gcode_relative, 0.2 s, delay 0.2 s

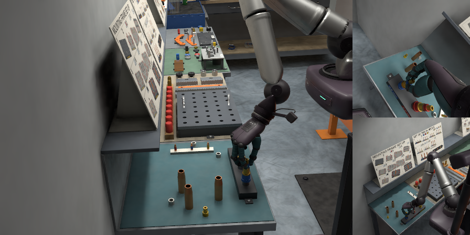R 395 132 106, 0 2 -100, 94 35 0, 9, tips 15 33 125, 24 56 125, 6 58 125, -9 41 58, -21 41 52. Base. Camera 651 1075 753, -5 -89 -45, -100 8 -6

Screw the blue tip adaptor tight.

G91 G1 X-0.8 Y0.6 Z-0.3 A-0.5 B0.2 C-22.6 S0.0
